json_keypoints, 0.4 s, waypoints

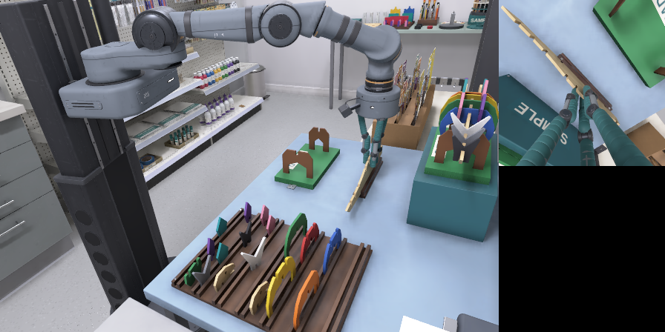R 723 103 866, 0 0 -100, -97 23 0, 11. Base. Camera 696 -759 1342, -31 81 -49, 95 30 -9
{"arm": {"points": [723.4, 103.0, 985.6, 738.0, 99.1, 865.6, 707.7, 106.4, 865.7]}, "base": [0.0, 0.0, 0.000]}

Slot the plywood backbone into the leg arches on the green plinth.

{"arm": {"points": [710.7, 109.6, 1025.6, 720.2, 106.9, 905.6, 700.4, 111.6, 905.6]}, "base": [-0.1, -0.5, 0.000]}
